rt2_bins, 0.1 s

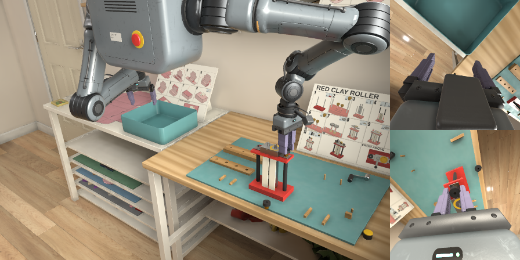R 253 -329 200, 0 0 -100, -99 17 0, 26. L 255 382 226, 23 12 -97, 49 -87 2, 94. Base. Camera -712 -811 783, 66 61 -43, 65 -76 -7

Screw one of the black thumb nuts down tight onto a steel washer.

0 128 128 128 128 128 104 254 128 128 128 128 128 128 0 128 128 128
